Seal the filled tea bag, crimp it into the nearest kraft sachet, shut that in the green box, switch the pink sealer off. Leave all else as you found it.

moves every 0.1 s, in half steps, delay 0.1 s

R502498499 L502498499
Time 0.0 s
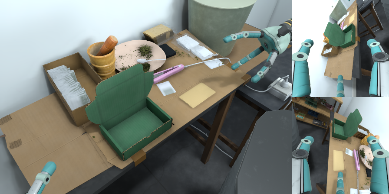C546 R571607388416548473467496594142t500418647i571541647m429541647e661635389 L459608285527531591585536462142t500582647i571459647m429459647e497633219

R502492499 L502492499
R502478499e499480502 L502478499e498480501
R501460498e497462503 L501460498e498462501
R501444498e497448503 L501444498e498448501
R502440499e498444508 L501438498e496444501
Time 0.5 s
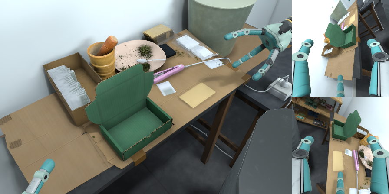C546 R571604388416548473468496595142t500418647i571541647m429541647e660632390 L459604285527531591585536462142t500582647i571459647m429459647e497630219

R502444499e498446506 L502442499e496448501
R502450501e499452502 L502450501e499452502
R500464500e501460490 L502464501e506458500
hold
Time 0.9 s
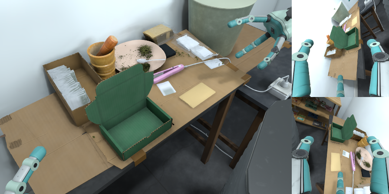C546 R571594388417548473467496594142t500418647i571541647m429541647e660622390 L459594285527532591585536462142t500582647i571459647m429459647e496620219

hold
R503498497
R502496499
hold
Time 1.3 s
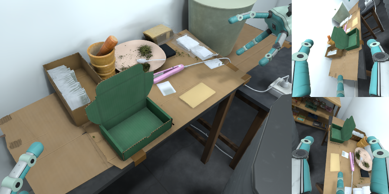C546 R571592388416548473467496595142t500418647i571541647m429541647e661619389 L459592285527531591585536462142t500582647i571459647m429459647e497617219

hold
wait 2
L504494499501500502500
L506492500503502505500
L508490502506504508500e500498494
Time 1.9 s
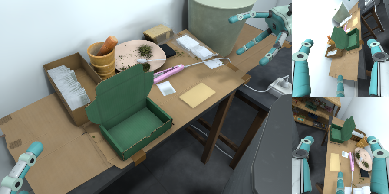C546 R571592388416548473467496594142t500418647i571541647m429541647e661619389 L459592285527531591585536462142t500582647i571459647m429459647e497617219

L510486503507504511500e500496487
L512484503509504511500e500494485
L513480504511506514500e500494485
L517476505513508514500e501494484
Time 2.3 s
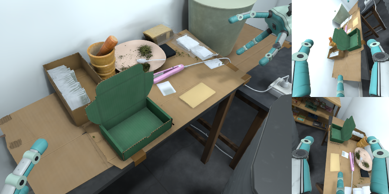C546 R571592388416548473467496594142t500418647i571541647m429541647e660619389 L461590285527529592582543462142t500582647i571459647m429459647e497617217

L521472508516508517500e501494482
L524468509518508518500e502494480
L528464510520510518500e504492478
L533462510522510517500e503492476
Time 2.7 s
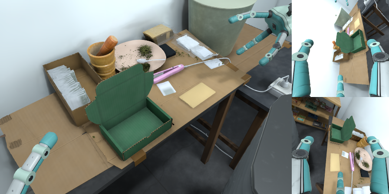C546 R571592388416548473467496594142t500418647i571541647m429541647e660619389 L464586287529524593575554462142t500582647i571459647m429459647e498616214

L535456510525510516500e504490472
L538454511528510512500e505490470
L541448510530510511500e505488470
L543446509531510507500e507488471
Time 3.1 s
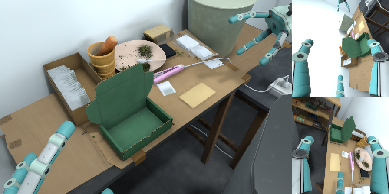C546 R571592388416548473467496594142t500418647i571541647m429541647e660619389 L470578289533514593566567466142t500582647i571459647m429459647e498614209

L544444507532510503500e507486469
L544440507534508499500e506484466
L544438505533508495500e506482466
L541438504532506491500e506482466
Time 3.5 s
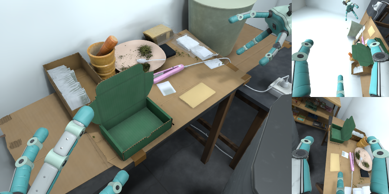C546 R571592388416548473467496594142t500418647i571541647m429541647e660619389 L478568291539497592562574476142t500582647i571459647m429459647e500611202

L537438503532504484500e508480467
L529440502529500479500e508480465
L522444502527498472500e508480465
L512448503524494468500e508478465
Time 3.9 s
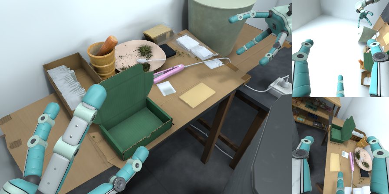C546 R571592388416548473467496594142t500418647i571541647m429541647e660619389 L484556292540476589568572489142t500582647i571459647m429459647e501608196

L503456505520492462500e510476465
L491466508514488458500e510474467
L480478511509486457500e507474471
L469490514503482453500e506474473
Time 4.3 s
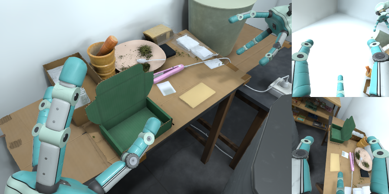C546 R571592388416548473467496594142t500418647i571541647m429541647e660619389 L484548293528457586583556501142t500582647i571459647m429459647e503603189

L458500515497478453500e504474474
L451510517491472453500e502472478
L445520517485468458500e499472481
L441530516480466461500e498474487
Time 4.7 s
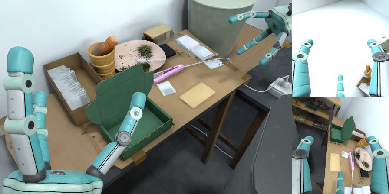C546 R571592388416548473467496594142t500418647i571541647m429541647e660619389 L476547296503453588594531513142t500582647i571459647m429459647e504598184

L438536513475466465500
L441540510471466471500
L444542504468468476500e490478499
L452542500464470481500e487480500
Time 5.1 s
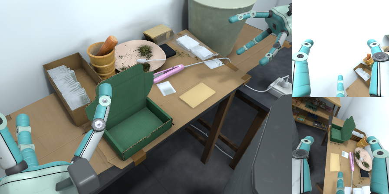C546 R571592388416548473467496594142t500418647i571541647m429541647e660619389 L464554299475469592595512530142t500582647i571459647m429459647e503593182

L459544496461474484500e487480502
L468544495458480488500e486482504
L478544491457484489500e486482506
L487546488456488493500e488484507
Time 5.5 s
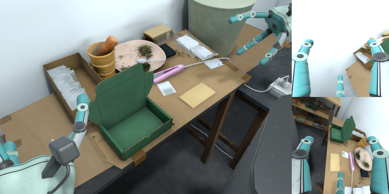C546 R571592388416548473467496594142t500418647i571541647m429541647e660619389 L456563299458494590590511543142t500582647i571459647m429459647e501590182

L494546486456492493500e486480504
L501544484456496495500e488484505
L508542481456500495500e488484505
L514540479457502496500e490488505
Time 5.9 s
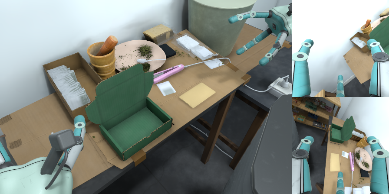C546 R571592388416548473467496594142t500418647i571541647m429541647e660619389 L453573297453520586588519544142t500582647i571459647m429459647e499586183

L519536477459506498500e490486505
L521534477461508499500e491486503
L521528477465510500500e491486503
L521526477467510499500e493492504
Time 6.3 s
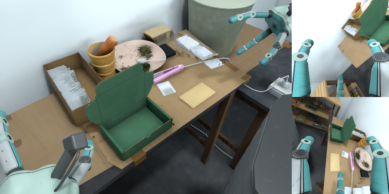C546 R571592388416548473468496594142t500418647i571541647m429541647e660619389 L456581293456542579589528535142t500582647i571459647m429459647e497584183

L521522477471510500500e493490504
L521518477473510500500e494494505
L519516478475510501500e493492504
L518510480479510502500e494494505
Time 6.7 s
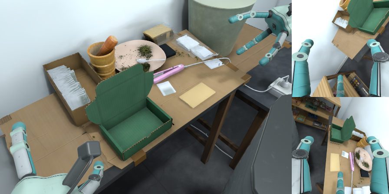C546 R571592388416548473467496594142t500418647i571541647m429541647e660619389 L460586288461557572591534523142t500582647i571459647m429459647e496582184

L515510484483508501500e495492503
L512506487487506500500e497496503
L509504490490506499500e497498503
L506500493494504500500e496500505
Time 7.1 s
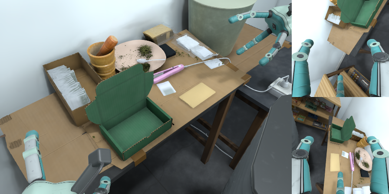C546 R571592388416548473467496594142t500418647i571541647m429541647e660619389 L463589285464565567592537514142t500582647i571459647m429459647e496581184

L506500495496502501500
hold
hold
hold
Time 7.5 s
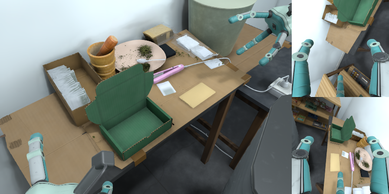C546 R571592388416548473467496594142t500418647i571541647m429541647e660619389 L463589285465567566592537511142t500582647i571459647m429459647e495580184

hold
hold
L503496497
hold
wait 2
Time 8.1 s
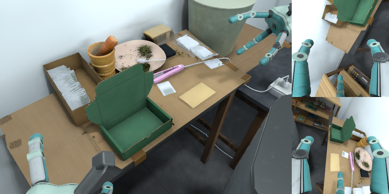C546 R571592388416548473467496594142t500418647i571541647m429541647e660619389 L464589284465567566592537511142t500582647i571459647m429459647e496580184

hold
R501498498
R499496496498500501500
R494492492495498503500e497498503
R491488489491498503500e496494507
R486482485486498504500e495492511
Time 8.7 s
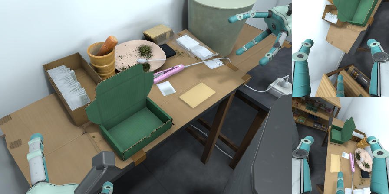C546 R570591387416547472467498594142t500418647i571541647m429541647e660619389 L464589284465567566592537511142t500582647i571459647m429459647e496580184

R483480480482496505500e492492512
R478476477478496504500e489492516
R475472472474496505500e487490517
R474466467469494506500e484490518
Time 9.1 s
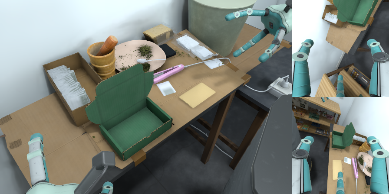C546 R566588384416541465465508593142t500418647i571541647m429541647e659618391 L464589284465567566592537511142t500582647i571459647m429459647e496580184

R473464463465494504500e484490518
R472460460460492503500e484488520
R471454458454492501500e482486524
R471450458448490499500e482484526
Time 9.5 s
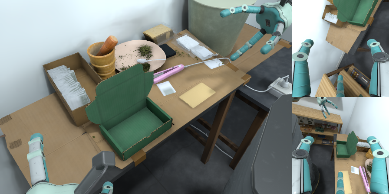C546 R561581377417530453461529588142t500418647i571541647m429541647e656616395 L464589284465567566592537511142t500582647i571459647m429459647e496580184

R473448459442490498500e482484524
R473444459437490494500e482482524
R474442461431490488500e482480524
R475438464427488485500e482478526
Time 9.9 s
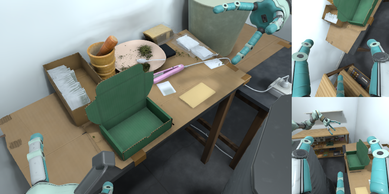C546 R555571369421513440458559569142t500418647i571541647m429541647e653612400 L464589284465567566592537511142t500582647i571459647m429459647e496580184

R474438469423488479500e482476526
R474438476418488476500e482474526
R471440485413488470500e482474526
R466444494408488465500e484472525
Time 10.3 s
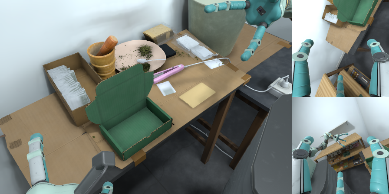C546 R550560363426493433465589529142t500418647i571541647m429541647e650607405 L464589284465567566592537511142t500582647i571459647m429459647e496580183

R463450506406488460500e482470524
R458456517403490455500e485468523
R455462526400490452500e487470523
R453466538395492452500e488470519
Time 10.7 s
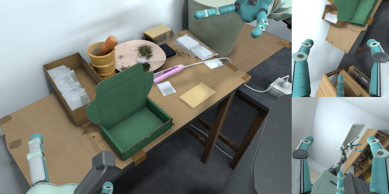C546 R543551365426474439491595470142t500418647i571541647m429541647e647602409 L464589284465567566592537511142t500582647i571459647m429459647e496580183

R456466552391494453500e489474517
R459464563388494456500
R463462570383492459500
R465464575380490462500
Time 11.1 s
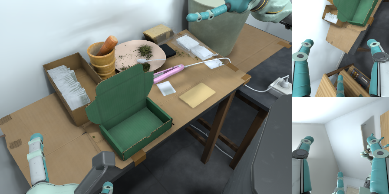C546 R534544375418460458517553417142t500418647i571541647m429541647e645597413 L464589284465567566592537511142t500582647i571459647m429459647e496580183

R469470576379490466500
R472482575380490469500
R473498571382490469500
R473514565384490468500e481492507
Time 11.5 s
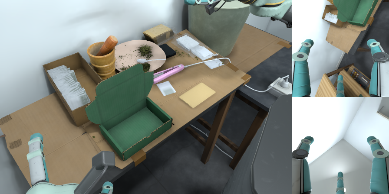C546 R527540390411458485526477406142t500418647i571541647m429541647e642594414 L464589284465567566592537511142t500582647i571459647m429459647e496580183

R473526557386492469500e481486509
R475538549391494468500
R478550539393496466500
R483558530397498468500
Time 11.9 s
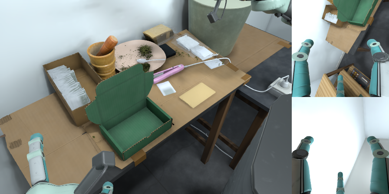C546 R522546401404474506519418447142t500418647i571541647m429541647e639593416 L464589284465567566592537511142t500582647i571459647m429459647e496580183

R488562519403502467500e481490509
R493566508408504467500
R499566502414506466500
R504566495420506466500
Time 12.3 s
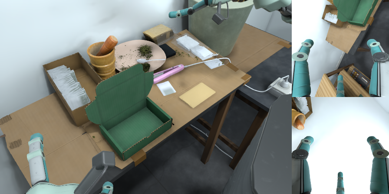C546 R519558405401501515499400505142t500418647i571541647m429541647e636591417 L464589284465567566592537511142t500582647i571459647m429459647e496580183

R510566488427508466500
R515562486434510468500e484488506
R518558482441512468500e482494505
R521552479446512470500e482498503
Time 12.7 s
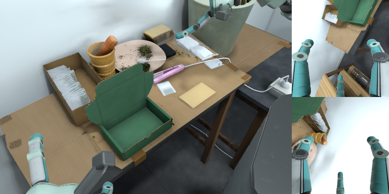C546 R521571403405528514482414548142t500418647i571541647m429541647e634588418 L464589284465567566592537511142t500582647i571459647m429459647e496580183

R523546480451512469500e484492506
R525542478457510471500e486492504
R525538480462510472500e488492505
R525532480469510476500e489494503
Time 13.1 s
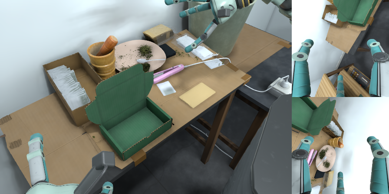C546 R525581399413549509472437573142t500418647i571541647m429541647e632587419 L464589284465567566592537511142t500582647i571459647m429459647e496580183

R524528482473510478500e489496503
R523522484478510481500e491496503
R520518487482508484500e491498502
R518514489485506487500e493498502
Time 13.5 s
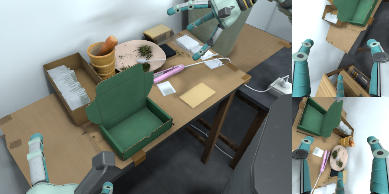C546 R529587396421561505470454583142t500418647i571541647m429541647e631586420 L464589284465567566592537511142t500582647i571459647m429459647e496580183

R515510492489504488500e493498502
R512506493492504491500e493498502
R507502496495502494500
hold
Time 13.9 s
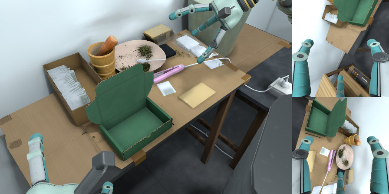C546 R532589395425566503470462587142t500418647i571541647m429541647e630585420 L464589284465567566592537511142t500582647i571459647m429459647e496580183

hold
R502498499
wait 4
R504496499
hold
hold
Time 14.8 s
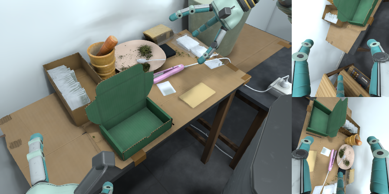C546 R532589395426567503469462587142t500418647i571541647m429541647e630585420 L464589284465567566592537511142t500582647i571459647m429459647e496580183

R502496499
hold
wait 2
B498494493
B494482478
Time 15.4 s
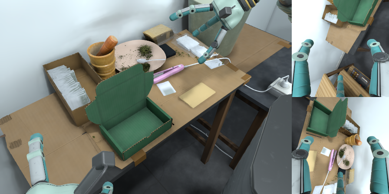C546 R533589395426567503469462587142t500418647i571541647m429541647e630585420 L464589284465567566592537511142t500582647i571459647m429459647e496580183

B490468460
B486456446
B483449438
B482448437
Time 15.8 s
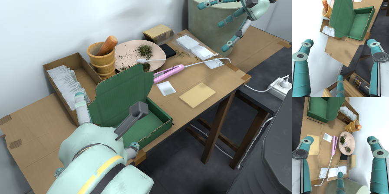C546 R560589413427567512481462591142t500418647i571541647m429541647e656584424 L477589312474567570593537499142t500582647i571459647m429459647e495580204

R500496494500500500500 B483452441
B486461451
B491473465
B496487483
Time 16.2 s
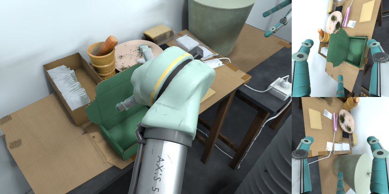C546 R600589430429567524496463593142t500418647i571541647m429541647e696585426 L502588345485567573591538484142t500582647i571459647m429459647e501580236

hold
hold
hold
hold
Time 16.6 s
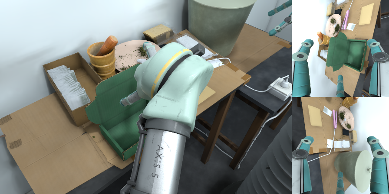C546 R601589431430567525498463593142t500418647i571541647m429541647e702585426 L502590347487567573591537483142t500582647i571459647m429459647e503580241

hold
hold
hold
hold
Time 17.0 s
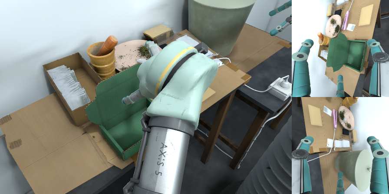C546 R603589431430567525498463593142t500418647i571541647m429541647e703585425 L503589347487567573591537482142t500582647i571459647m429459647e502580241

hold
hold
hold
R494502500502498499500t500502500i499499500m501499500 L495500496499504504500t500498500i498501500m502501500
R481508501505494497500t500505501i494497502m506497502 L488502492500508508500t500496501i494503502m506503502
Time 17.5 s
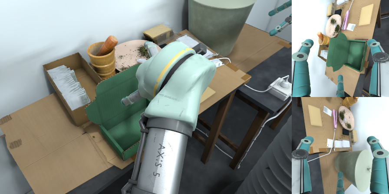C546 R602589431430567525498463593142t500418647i571541647m429541647e703585425 L503589347487567573591537482142t500582647i571459647m429459647e502580241

R466516501507490496500t500503500i498499500m502499500 L478504489499512512500t500497500i497501500m503501500
R458522500510488495500t500504501i494497502m506497502 L475504486498514514500t500496501i494503502m506503502
R454524501512486495500t500512503i484491504m516491504 L475506486497514516500t500487503i484509504m516509504
R453524503512486495500t500503499i498499499m502499499 L475506486497514516500t500497499i498502499m502502499
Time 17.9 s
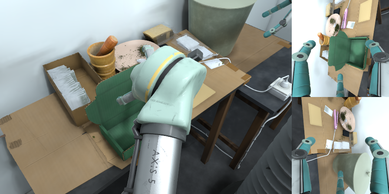C546 R597592431430568524492459591138t500423647i567539648m433539648e697588427 L499590346487567573587543476138t500578647i566461648m434461648e503579239

R455524503512486495500t500500498i502501497m498501497 L475506486499514516500t500500498
R455524503512488495500t500498498i505502497m495502497 L475504486497514516500t500502498i504498497m496498497
R454524501514488496500t500502499i500500498m500500498 L475506486497514516500t500498499i500500498m500500498
R453524503514486496500t500505500i497498500m503498500 L475506486497514516500t500494500i497501499m503501499
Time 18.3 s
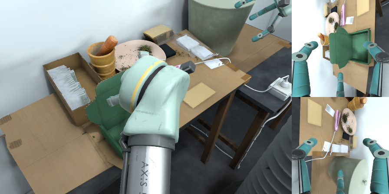C546 R588597432431568523483453587129t500427647i563536647m437536647e688593427 L495591344487567574580551468129t500573647i562464647m438464647e505579235

R453524503512486495500t500506500i496498500m504498500e445534494 L475506486498514514500t500494500i496502500m504502500
R453524503512486493500i496498500m504498500e445530494 L475506486498514514500i496503500m504503500
R454524501512486493500i496498500m504498500 L475504486497514516500t500498500i496503500m504503500
R455524503512486495500t500505500i496498500m504498500 L477506487497514516500t500495500i496503500m504503500
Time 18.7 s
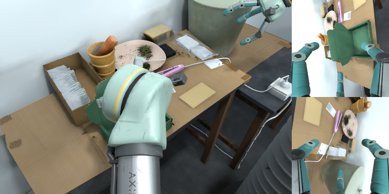C546 R579602433431569522474447581119t500433647i559534647m441534647e679598427 L490593341488567574572557460118t500567647i558466647m442466647e506578233

R455524503512486495500t500507500i496498500m504498500 L477506487499514516500t500493500i495502500m505502500e505512497
R455524503512488495500t500505500i496498500m504498500 L477506487499516516500i495502500m505502500
R454522501512488495500t500506500i496498500m504498500 L475506486497516516500i495502500m505502500
R453522503512486495500t500504500i496498500m504498500 L475504486497514516500t500496500i495503500m505503500
